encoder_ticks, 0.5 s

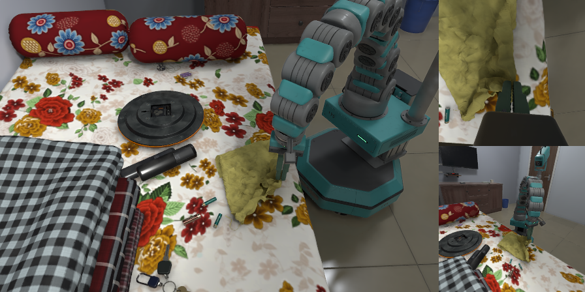R joints -19 12 -1 15 2 28 152, 610 208 83, 0 -1 -100, -74 67 0, 2. Torso joints 211. Camera 1035 641 771, -35 -62 -70, -87 49 -1
1835,2189,2033,2219,2068,2362,3777,2,211

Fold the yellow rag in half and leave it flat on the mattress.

1801,2190,2024,2244,2089,2325,3741,5,211
